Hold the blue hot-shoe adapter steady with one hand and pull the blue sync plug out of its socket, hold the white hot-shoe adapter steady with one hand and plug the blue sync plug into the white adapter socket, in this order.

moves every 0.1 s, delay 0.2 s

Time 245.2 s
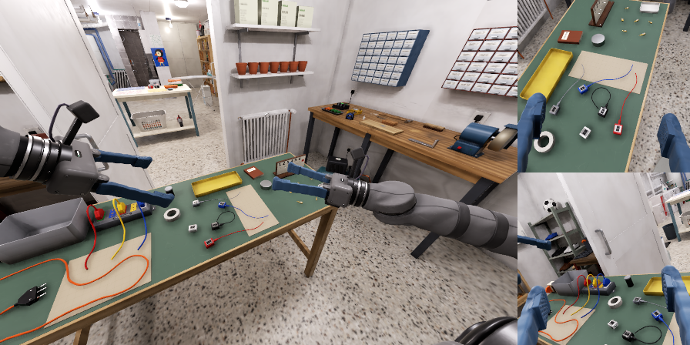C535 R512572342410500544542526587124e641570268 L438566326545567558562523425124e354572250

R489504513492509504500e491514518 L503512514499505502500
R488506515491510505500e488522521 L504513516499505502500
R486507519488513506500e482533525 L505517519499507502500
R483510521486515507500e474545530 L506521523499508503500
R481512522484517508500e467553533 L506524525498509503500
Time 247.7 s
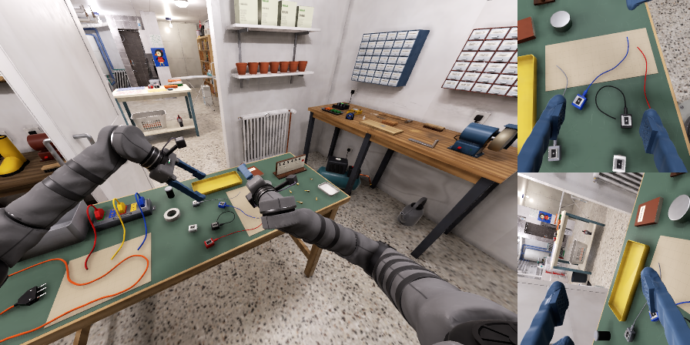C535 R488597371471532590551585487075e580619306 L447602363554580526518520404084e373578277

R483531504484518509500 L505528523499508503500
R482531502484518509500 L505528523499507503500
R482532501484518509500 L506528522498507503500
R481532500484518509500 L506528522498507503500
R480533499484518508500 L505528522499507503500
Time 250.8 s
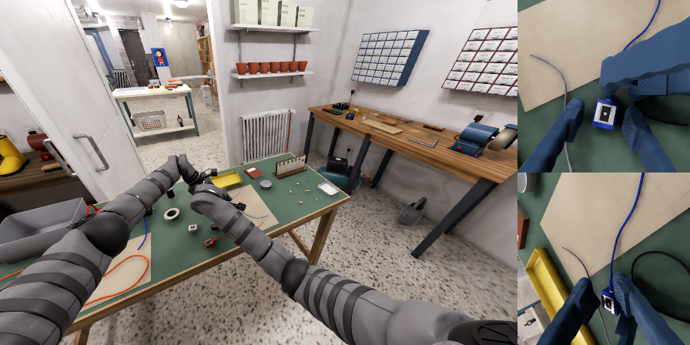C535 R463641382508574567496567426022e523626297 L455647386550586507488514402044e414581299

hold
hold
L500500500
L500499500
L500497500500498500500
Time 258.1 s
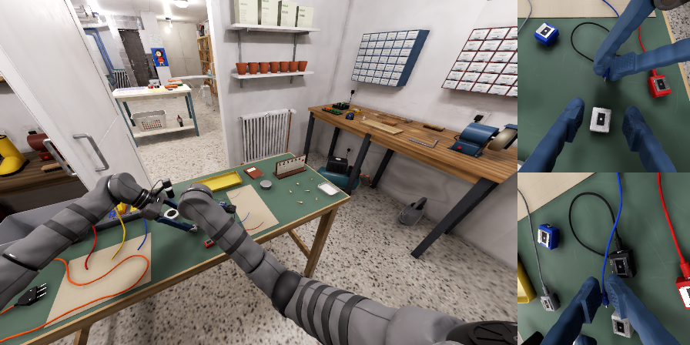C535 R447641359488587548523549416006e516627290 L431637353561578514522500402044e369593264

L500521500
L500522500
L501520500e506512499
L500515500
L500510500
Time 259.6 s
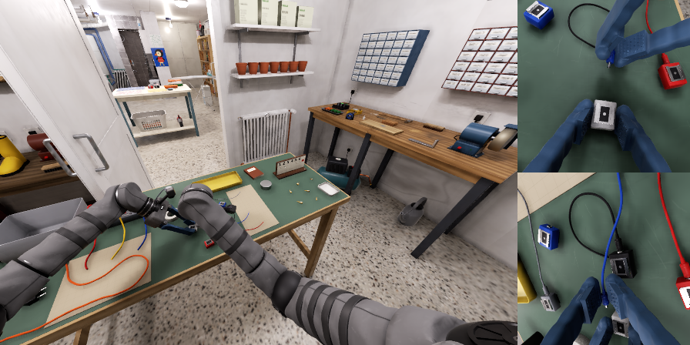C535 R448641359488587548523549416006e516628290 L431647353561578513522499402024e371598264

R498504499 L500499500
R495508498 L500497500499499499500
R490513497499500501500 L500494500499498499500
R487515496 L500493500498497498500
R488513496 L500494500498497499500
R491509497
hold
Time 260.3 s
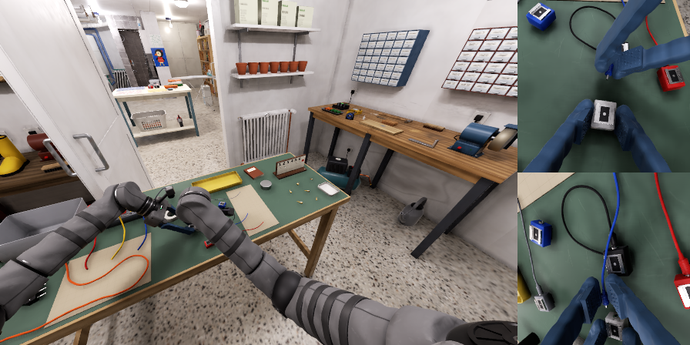C535 R445644358488587548522549416006e516628290 L431646353561578513524498403023e371598264

hold
hold
R500501500
hold
hold
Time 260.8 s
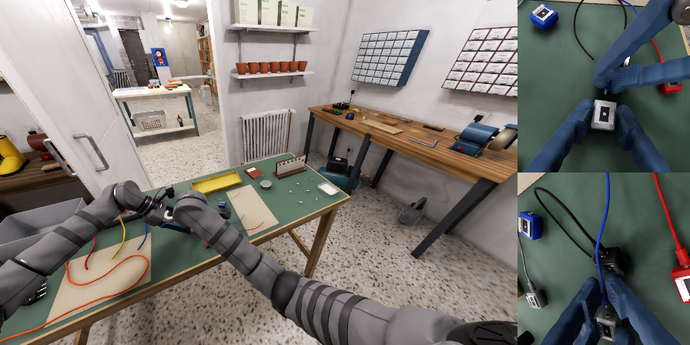C535 R443646357487587547522549416006e516627290 L431645353561578513525496403023e371597264

R499500500500499501500 L499499500
R499499500500498502500 L499498500
R497497500499497504500 L498496500
R496495500498497506500 L497495500
R495494500498496507500 L496494500
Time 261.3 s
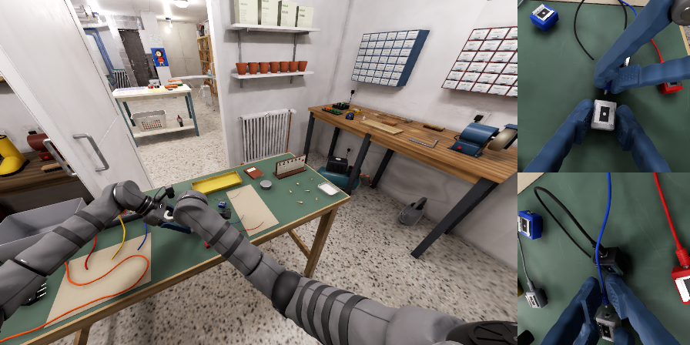C535 R443646357486587547523549416006e516628290 L431645353561578513525496403023e371597264

R495494500498496507500 L496493500
R495495500498497506500 L497494500
R496496500499498505500 L498495500
hold
R499499500500499501500 L499499500
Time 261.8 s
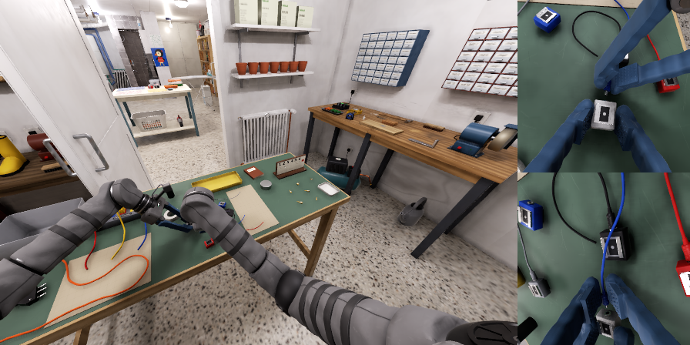C535 R441644357477587544523549416006e519628291 L430642353561578513525496403023e370596264

hold
hold
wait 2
R498500499500501499500
R497499499
R496499498500501498500
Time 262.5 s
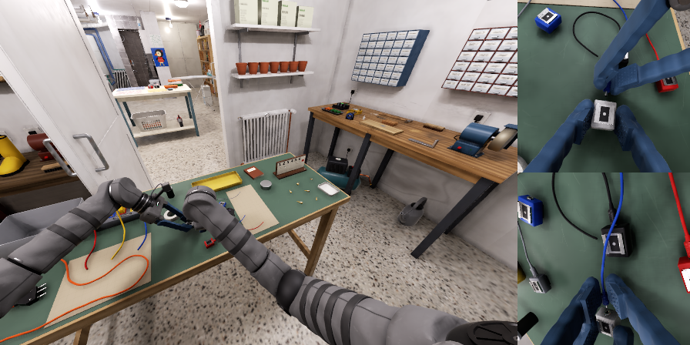C535 R440644357474586543523549416006e519628291 L429642353561578513525496403023e370596264

R495499498
R495500499501501499500 L501500501
R495500499 L502499501
R494500498 L503499501500499499500
R493500498 L504499501
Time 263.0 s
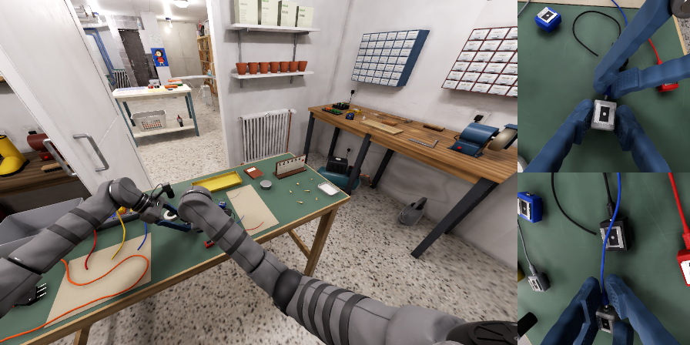C535 R439644357477587544523549416006e517627291 L429642353561578513525496403023e370595264

R493501498
R493501498 L505498501
R494501497
hold
hold
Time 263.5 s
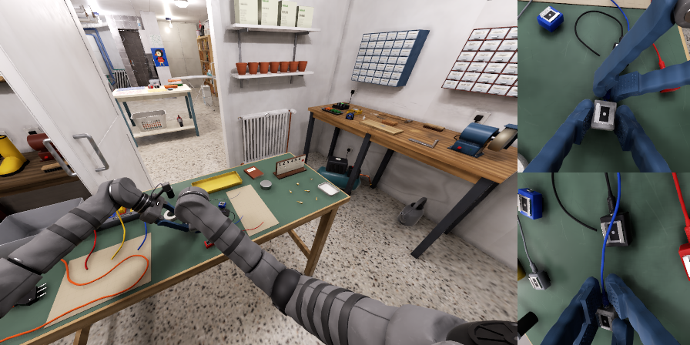C535 R438644357477586545522549416006e516627291 L429642354561578514526496404023e370596264

hold
R497501498 L504499500
R499500498 L502499500
R500500499 L501499500
R501500499 L500499500
hold
L499500500
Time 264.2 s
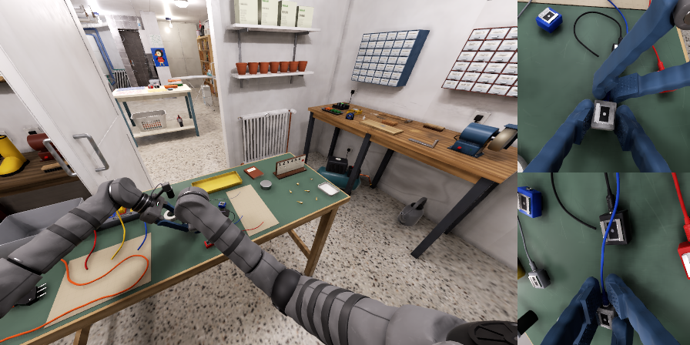C535 R437643356477586545522549416006e516627291 L429642353561578513526496403023e370596264

R501501500
hold
hold
R501500500499500500518
hold
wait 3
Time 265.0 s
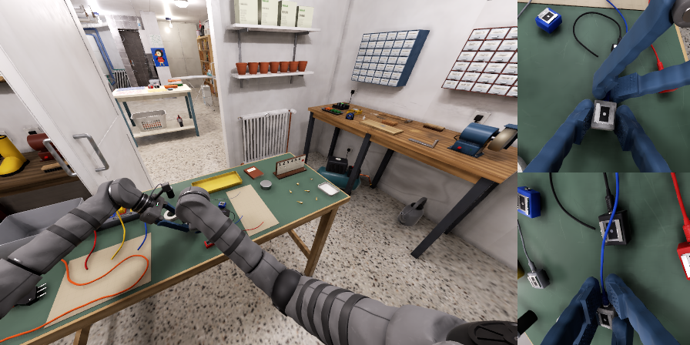C535 R437643356476587544522549416006e516627291 L429642353562577513526496403023e370596263

hold
R501498499
R502495498
R507489496
R515483493e502503497 L501502500500501500500
R526476492e510505501 L501504500501501500500
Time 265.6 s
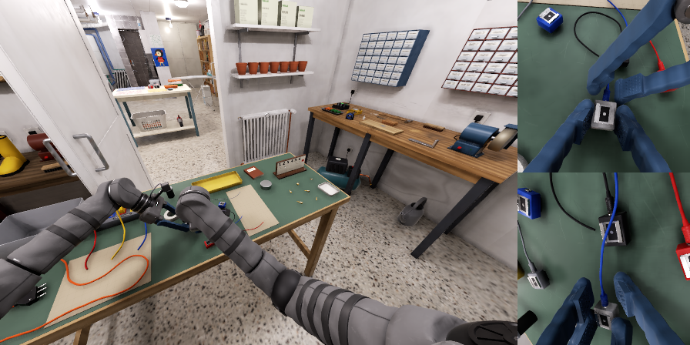C535 R438643356476587544522549415024e516627290 L429642353562578514526496404023e369596263

R540472493e514508499 L501508500502502501500
R548471494 L501511500502502501500
R552473495500500499500 L501512500502503501500
R545477497e505508492 L501512500502502501500
R533484498e505504497 L500509500
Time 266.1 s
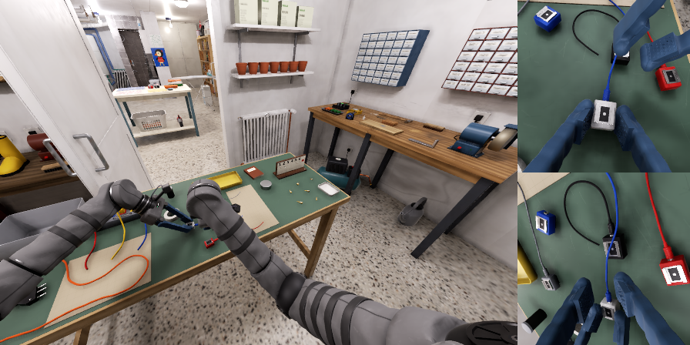C535 R449634353476586544522549416024e520630289 L429644353562578514524498403023e370596263

R520491500e505501502 L500506500501501501520
R510496500
L500501500500500500500
hold
hold
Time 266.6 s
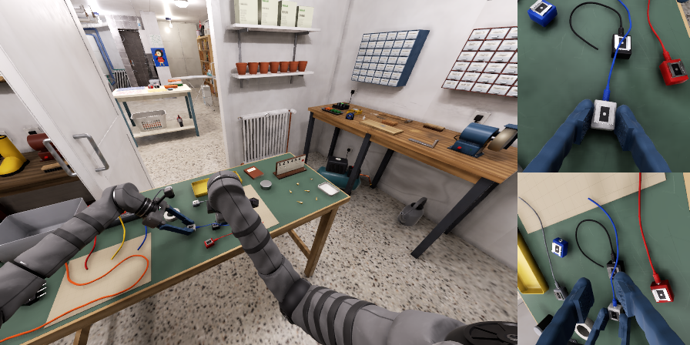C535 R461627352476586544522549416024e522632287 L430647353561578514522500402027e370598263

hold
L499498500
L499496500
L497490500
L495483499
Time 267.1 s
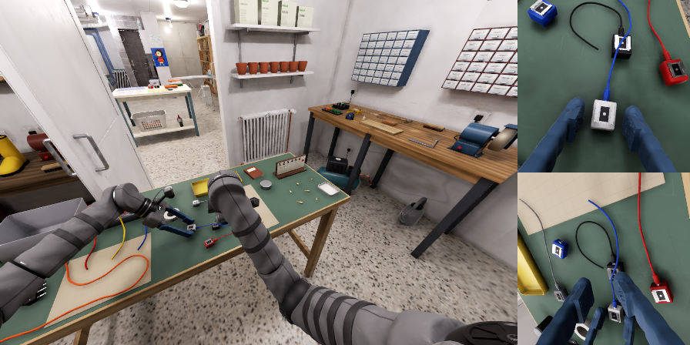C535 R462627352477587544522549416024e521632287 L429647353561578514522500403044e370598263

L490475498
L484468496
L479464495
L475464494
L476467494
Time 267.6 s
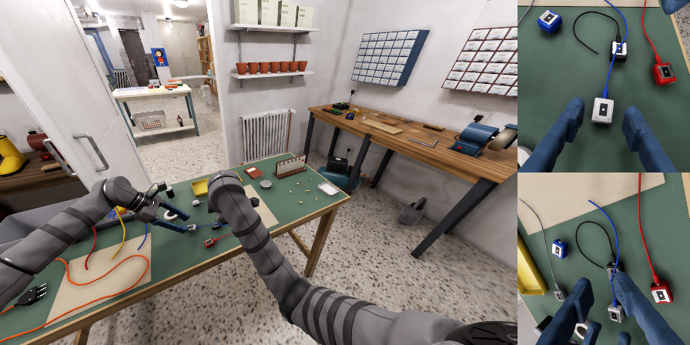C535 R462627352477587544522549416024e521632287 L426638353561578514523500403044e368594263

L480475495
L487483497
L493492498
hold
hold
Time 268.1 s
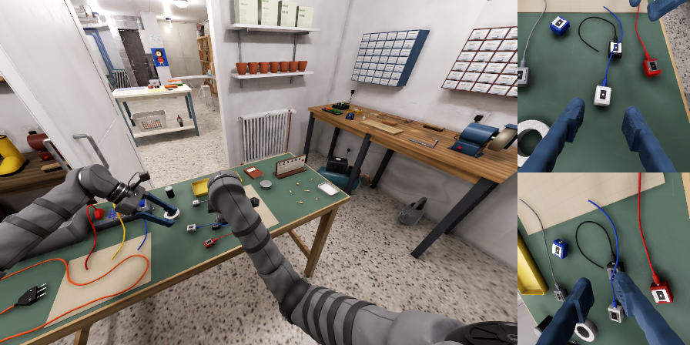C535 R462627352476587544522549416024e521632287 L418628351561578514523500403044e363587260

hold
hold
hold
hold
hold
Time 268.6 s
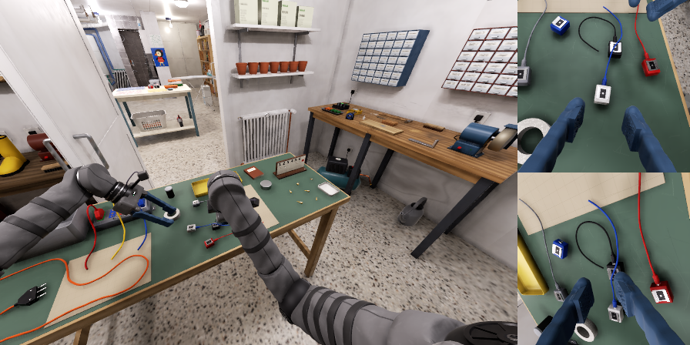C535 R462627352477587544522549416024e521632287 L417627351561578514522500403044e363587260

hold
hold
hold
hold
hold
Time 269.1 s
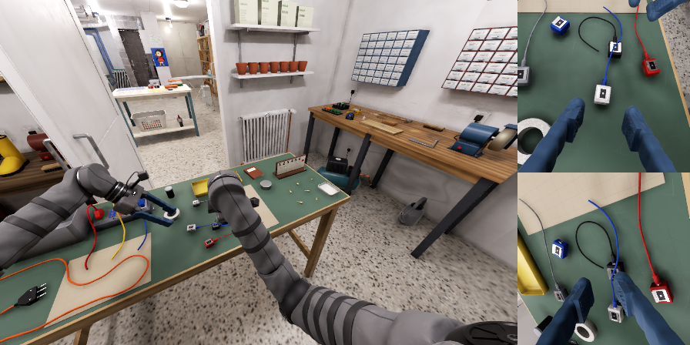C535 R462627352477587544522549416024e521632287 L417627351561578514522500403044e363587260

done
